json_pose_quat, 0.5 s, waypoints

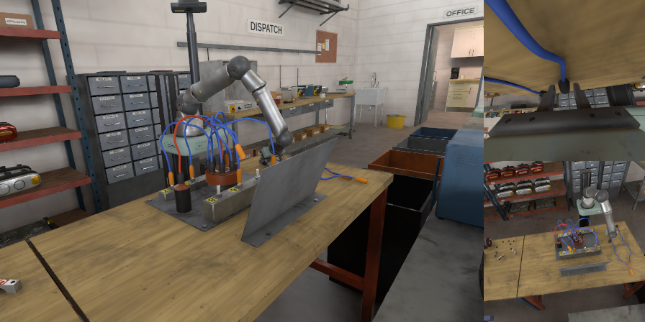R 388 192 25, -71 25 -65, -33 -94 0, 35. Base. Camera 1258 -888 444, -66 69 -29, 73 68 -5
{"arm": {"position": [0.388, 0.192, 0.025], "rotation": [0.070, -0.896, 0.152, 0.411], "gripper": 0.035}, "base": [0.000, 0.000, 0.000]}

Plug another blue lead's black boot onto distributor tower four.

{"arm": {"position": [0.385, 0.193, 0.019], "rotation": [0.071, -0.896, 0.151, 0.411], "gripper": 0.000}, "base": [0.000, 0.000, -0.001]}
